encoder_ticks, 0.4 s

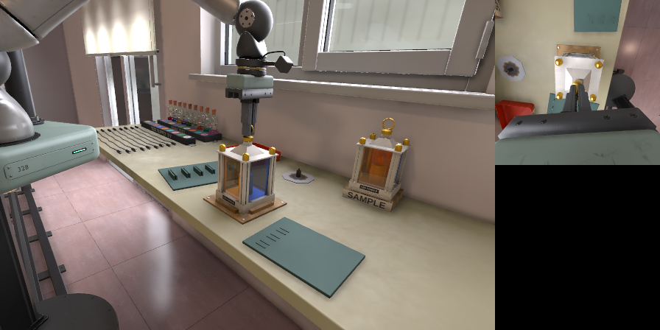R joints -53 46 -51 93 39 61 15, 564 185 926, 0 0 -100, -40 -91 0, 3. Torso joints 498. Base. Camera 715 -400 1052, -23 91 -33, 96 26 5
1440,2567,1467,3104,2496,2745,2215,3,498,0,0,2048

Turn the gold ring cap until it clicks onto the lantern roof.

1431,2579,1449,3105,2514,2751,2311,0,498,0,0,2048
